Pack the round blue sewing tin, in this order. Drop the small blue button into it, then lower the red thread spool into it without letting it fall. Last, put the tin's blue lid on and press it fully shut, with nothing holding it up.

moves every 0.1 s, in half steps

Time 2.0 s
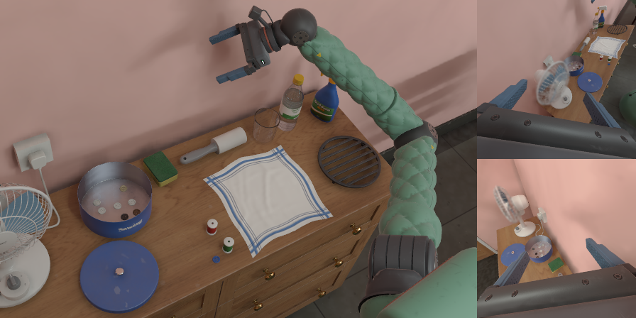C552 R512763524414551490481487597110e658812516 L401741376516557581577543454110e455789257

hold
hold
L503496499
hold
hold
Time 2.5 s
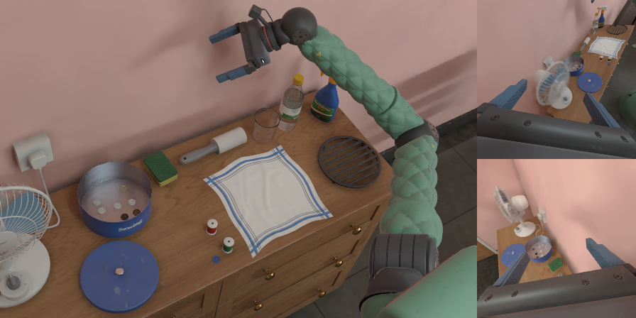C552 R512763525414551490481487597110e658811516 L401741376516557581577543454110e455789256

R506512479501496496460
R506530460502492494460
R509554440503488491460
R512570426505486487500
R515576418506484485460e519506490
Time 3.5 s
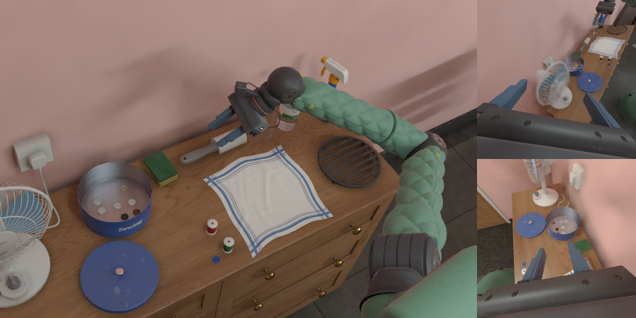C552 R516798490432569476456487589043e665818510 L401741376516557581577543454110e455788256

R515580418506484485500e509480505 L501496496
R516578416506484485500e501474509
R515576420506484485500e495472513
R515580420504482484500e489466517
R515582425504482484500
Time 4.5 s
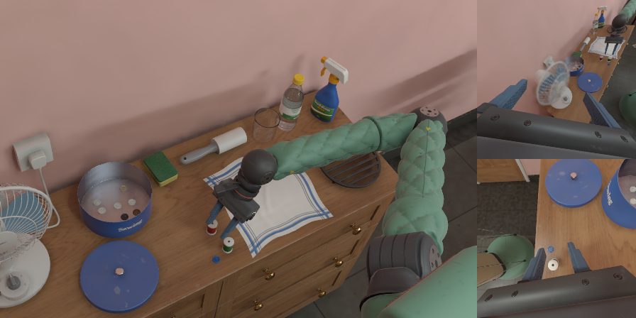C552 R523845450463587467429496570043e660801518 L401741376516557581577543454110e455788257

R511588453505486487500
R509578469503488491500
R508558484502492494500
R507534494
R505514498
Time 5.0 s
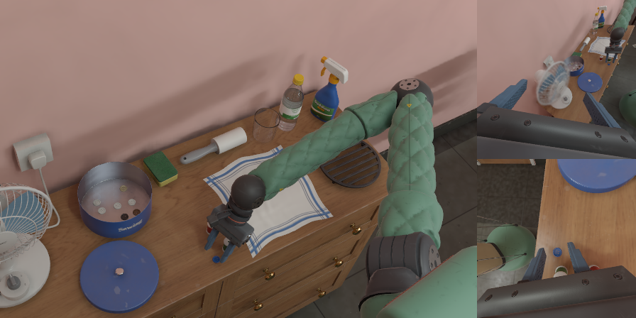C552 R524863445471590467424499564043e646784525 L401741376516557581577543454110e455788257

hold
R503496499 L503496497
hold
hold
hold
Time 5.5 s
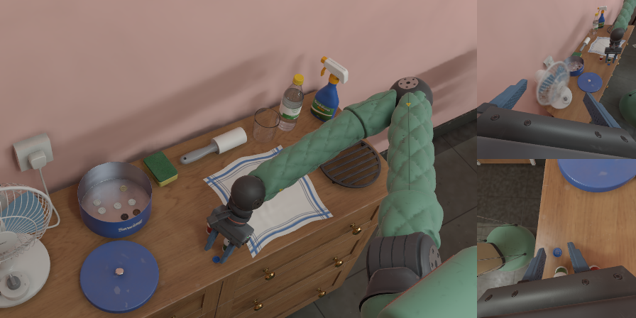C552 R524863445471590467424499564043e645783526 L401741376516557581578543454110e455788256

hold
R505494498
R508492496
R505492498
hold
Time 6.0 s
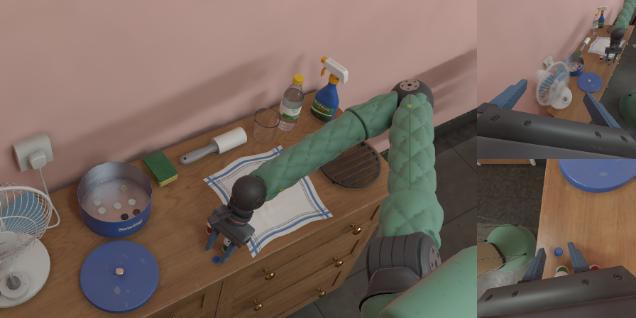C552 R524862445471590467424499565043e646784525 L401741376516557581577543454110e455788257

hold
hold
R505508498 L501498496
R505520498
R504526500
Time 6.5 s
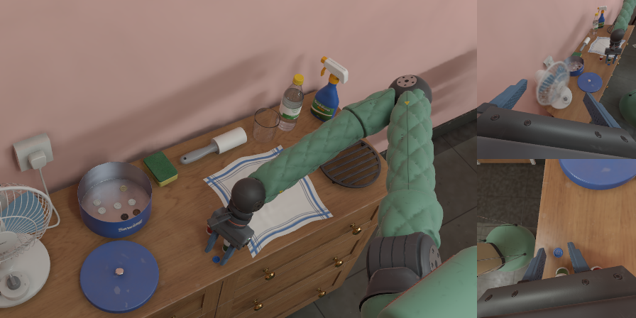C552 R524866444471590467424499564043e644781526 L401741376516557581577543454110e455788257

R504526500501498498500
R506520500
R504512500
Re470468506
hold
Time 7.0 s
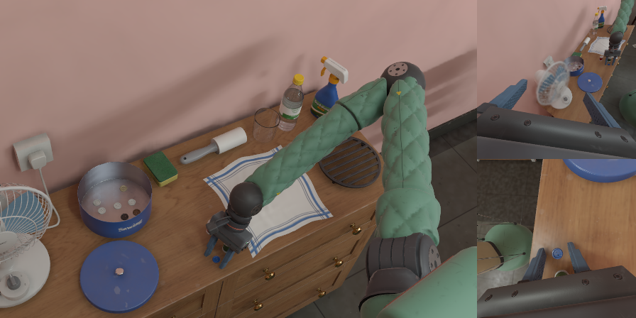C552 R524870444472590467423500564043e637772528 L401741376516557581577543454110e455789257

R506500500
hold
R506500500500500500460
R504500500500500500460
R504500500500500500460
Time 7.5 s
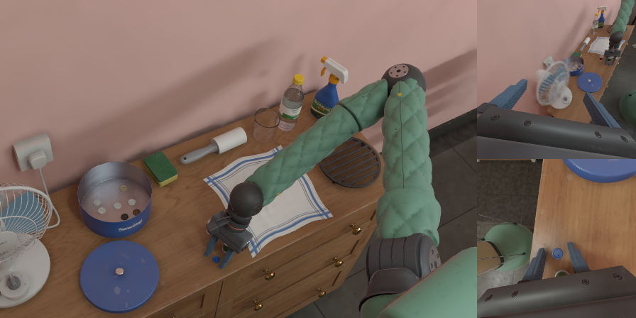C552 R524870444472590466423500564032e638774528 L401741376516557581577543454110e455789257

hold
R504500501500502500479
hold
R504496500e480470501
R504476501500506500500e511508498
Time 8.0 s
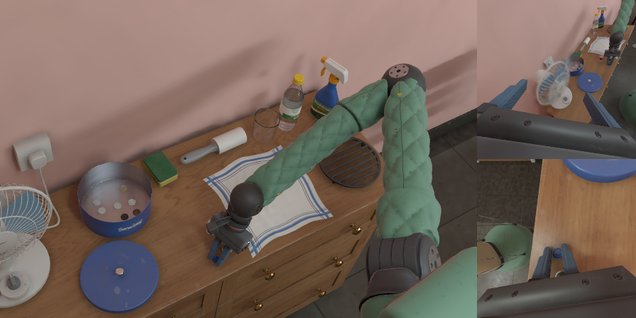C552 R524869444472590467424500565021e638774528 L401741376516557581577543454110e455789257

R500448504500512500500e542550490
R490418509499522502500e543556486
R476400514499528504500
R451404523499530504500
R431418530499530502500
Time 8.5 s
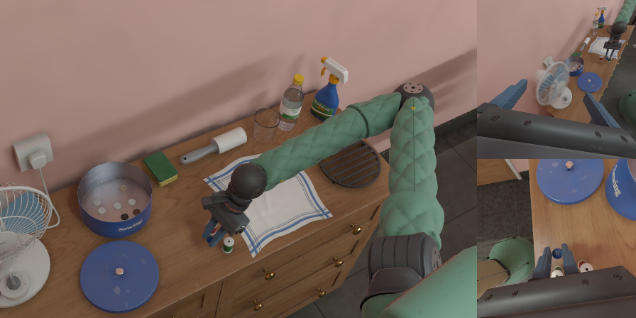C552 R516848449463589473440500580021e647786525 L401740376516557581577544454110e455789256

R415438539499530502500
R406454546499532504500
R403470549500532504500e387346507 L504496495
R403480549500530504500e384362498
R404490548499530504500e384386491 L506494496
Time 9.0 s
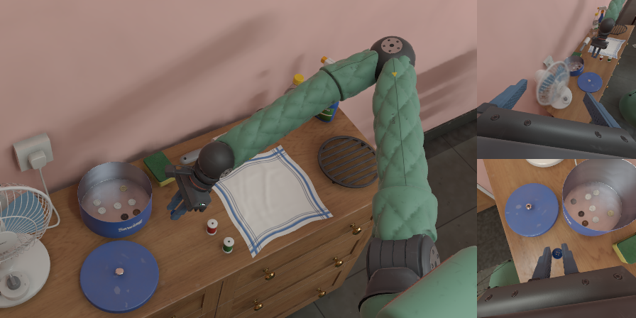C552 R491840462455588484465499594021e623753528 L401741376516557581577543454110e455789257

R400496551499532504500e381410486
R403508549501532503500
R403514549501532503500
R406526546500530504500
R414540543500530504500 L503496497
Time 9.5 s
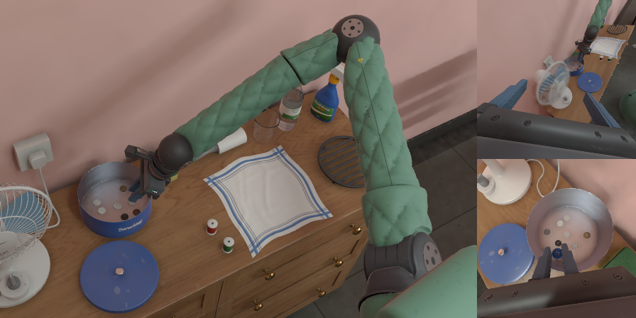C552 R464845475451587497493500600021e596736524 L401741376516557581578543454110e455788256

R436554536499528504500
R456562526499526504500e401498474
R480554514501520503500e416488473
R494536504502512501500e431484474
R503518499500506500500e457492484
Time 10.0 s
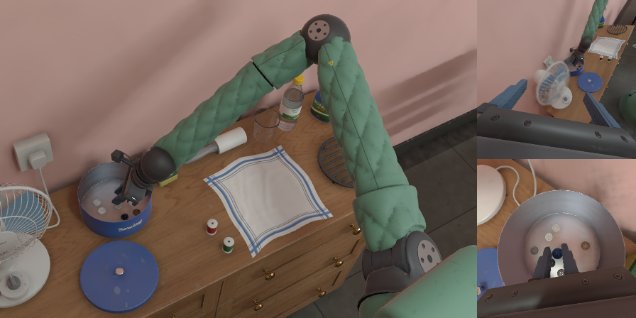C552 R455858480449586505511500599021e577734519 L401741376516557581577543454110e455788256

Re472498490
R504498500
hold
R503498499500500500530
hold
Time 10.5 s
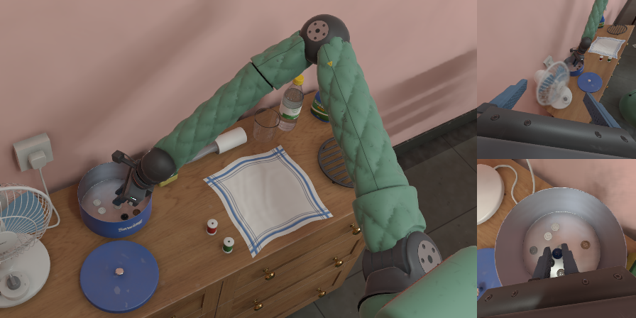C552 R455858481449586505511501599021e576734519 L401741376516557581577543454110e455788256

hold
hold
hold
hold
hold
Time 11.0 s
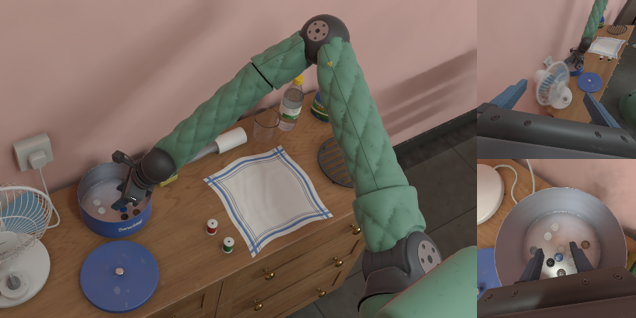C552 R455858481449586505511501599051e576734519 L401741376516557581577543454110e455788256

hold
hold
hold
R501496496
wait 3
R503478497502498501500
R510458495
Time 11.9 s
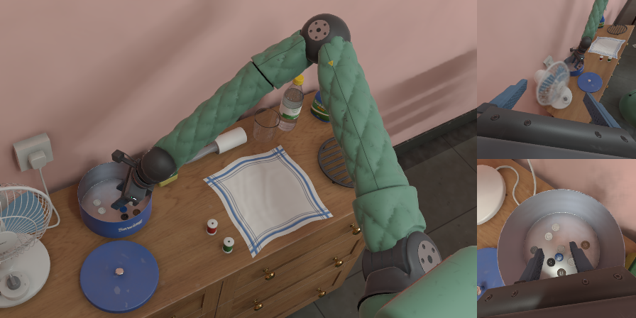C552 R456856480449586505511500599051e577733519 L401741376516557581577543454110e455788256

R531436492500496500500
R554432488501494498500e544464501
R576444483501494498500
R592462481501494498500
R601482480499494497500
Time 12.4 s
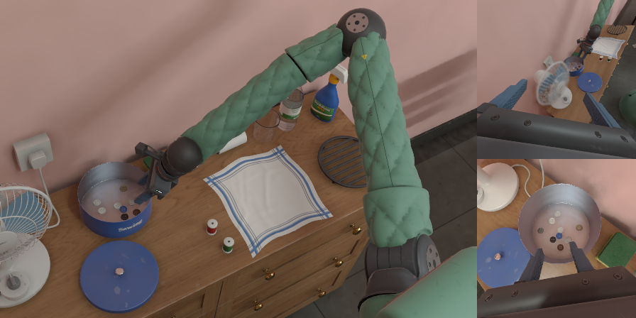C552 R473843477449586503506500600051e597730523 L401741376516557581577544454110e455788256

R601494482501494498500
R594498481501494498500e579538516
R583498484501494498500
R571496486501494498500
R553498490
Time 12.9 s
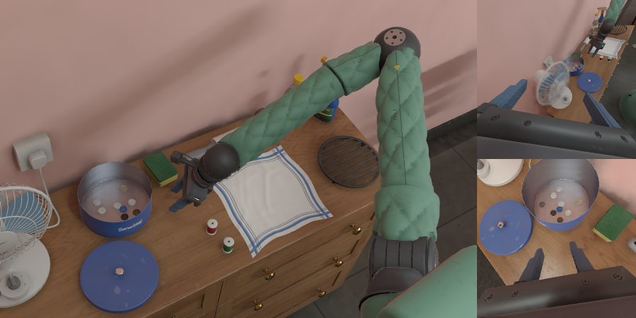C552 R495843472450587500500500600051e623744527 L401741376516557581577543454110e455788256

R543498494501498498500
R537498497
R536496494501498498500
R533496491
R535498492500498500500e500460494
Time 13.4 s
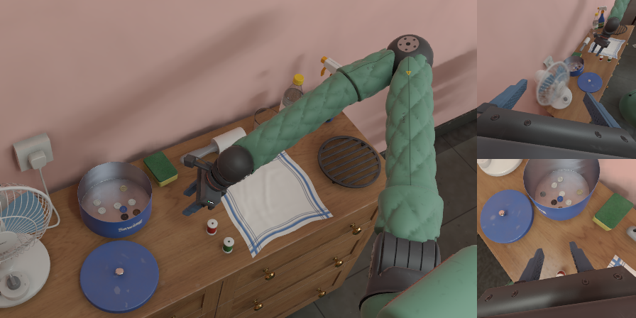C552 R503843470451587499499500600051e633749527 L401741376516557581577543454110e455788256

R554508488501496498500e504440489
R576518485501494498500e511430483
R578534484501494498500e512462490
R560546488500494500500e508506501
R534548493e500538511
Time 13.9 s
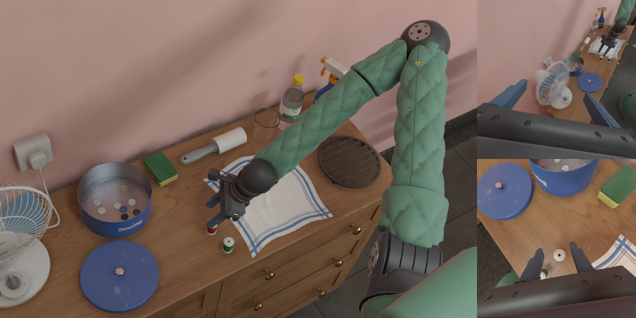C552 R519852467451587497494500600051e636734523 L401741376516557581577544454110e455788256

R514536497501498498500
R505518498
hold
hold
R503494497
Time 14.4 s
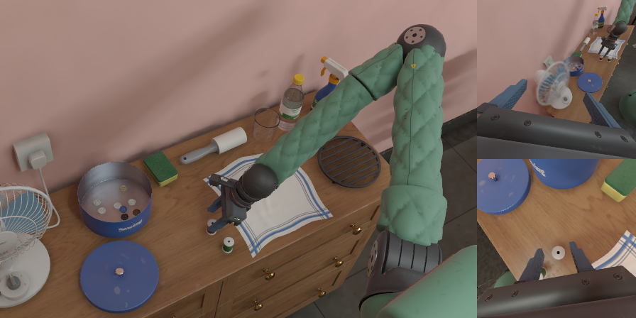C552 R520856467452588497493499600051e636738525 L401741376516557581577543454110e455788256

hold
R503506499
R502520501
R503530499499500502500
R501530498
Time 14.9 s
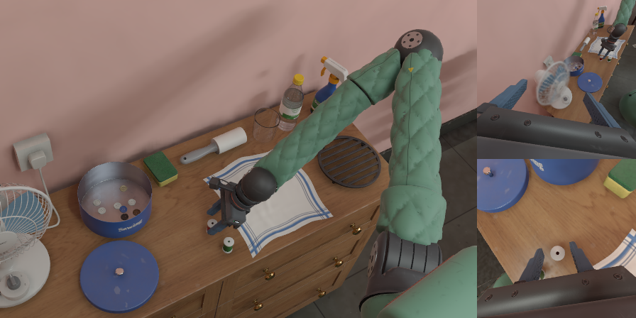C552 R520861467452588497493500600051e636743526 L401741376516557581577543454110e455788257

R503524499
R503516497
R503506497
hold
hold
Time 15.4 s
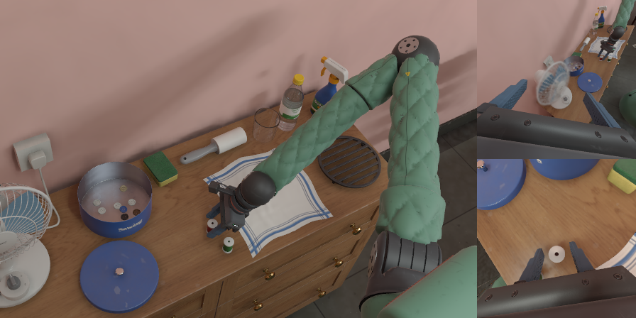C552 R520864467452587497493500600051e637749527 L401741376516557581577543454110e455788256

R503498499498500499460
R503498499498500499460
R503498499500500500460
R503496497502500501460
R503496497502500501490
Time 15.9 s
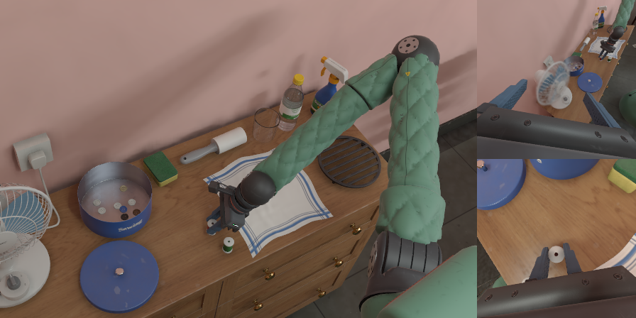C552 R520864467452588497493500600027e637749527 L401741376516557581577543454110e455788256

R503496499500500500490
R503496499500500500490
R503482499
R501460498
R491432501500502500500e493452491
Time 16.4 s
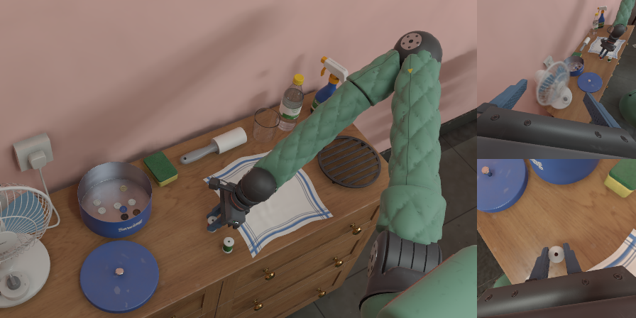C552 R519859468452588497493500600027e637745526 L401741376516557581577543454110e455788256

R479412505500504500500e492440488
R459408513500506500500e486458491
R439418520500506500500e480496501
R430440523500504500500e476534513
R430458523499504502500e472560519
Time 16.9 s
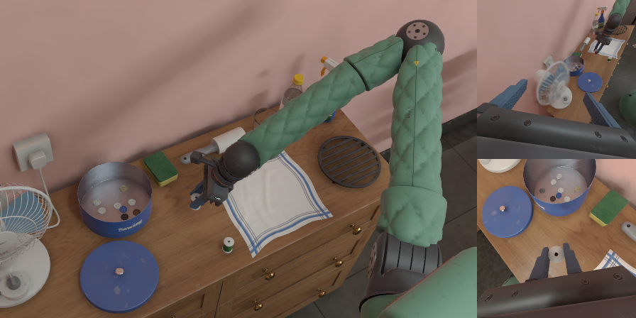C552 R505840472452588499498500600027e633735524 L401741376516557581577543454110e455788257

R435472521499504502500e473584522
R446478519501504503500e463550514
R454486515e440484501
R455486511502502501500e424436491
R456490509500502500500e421438488
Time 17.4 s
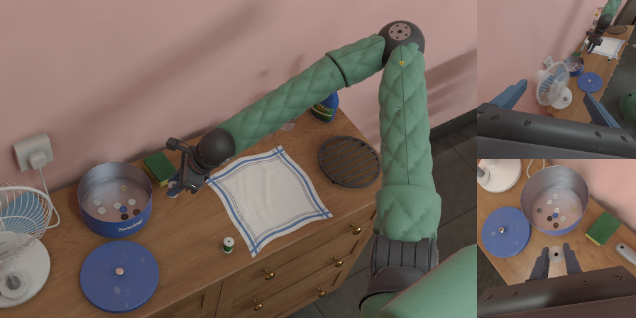C552 R490836478452588501501500600027e624738526 L401741376516557581577543454110e455788256

R445494516500504500500e416444486
R422494527500504500500e392436481
R406498529500506500500e373438475
R400500529499506502500e372450470
R399506531501506503500
